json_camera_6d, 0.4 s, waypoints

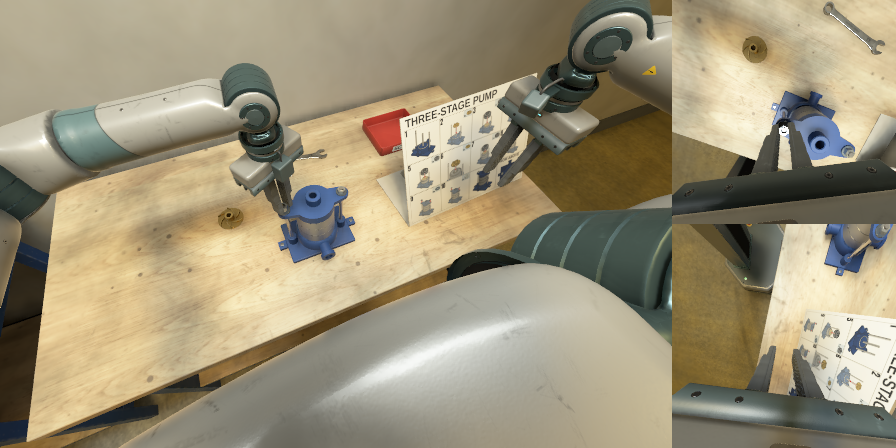R 328 -103 558, 0 50 86, -46 -77 44, 30. L -117 -43 606, 0 50 87, 61 -69 40, 16. Base. Head -28 60. Camera 690, 0 -50 -86
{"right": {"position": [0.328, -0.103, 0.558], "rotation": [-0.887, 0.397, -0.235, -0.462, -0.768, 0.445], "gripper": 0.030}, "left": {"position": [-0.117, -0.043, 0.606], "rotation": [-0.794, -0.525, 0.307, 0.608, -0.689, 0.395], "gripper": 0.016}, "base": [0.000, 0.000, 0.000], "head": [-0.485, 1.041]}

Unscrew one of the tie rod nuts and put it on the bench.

{"right": {"position": [0.299, -0.103, 0.563], "rotation": [-0.868, 0.431, -0.247, -0.496, -0.749, 0.440], "gripper": 0.030}, "left": {"position": [-0.125, -0.053, 0.586], "rotation": [-0.794, -0.525, 0.306, 0.608, -0.688, 0.396], "gripper": 0.000}, "base": [0.000, 0.000, 0.000], "head": [-0.484, 1.041]}
